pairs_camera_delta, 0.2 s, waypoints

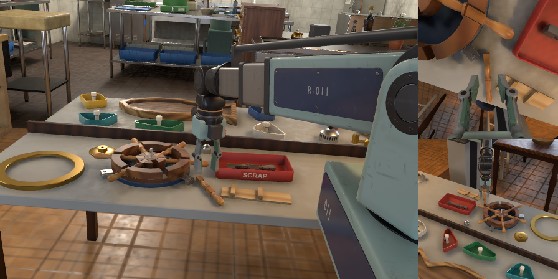R -8 69 1040, -6 93 35, 90 -10 42, 36. Base. Camera 500, 7 -93 -36

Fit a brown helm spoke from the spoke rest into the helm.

position x=-4 y=+34 z=+13 | base forward=+0 left=+0 turn_left=+0.0
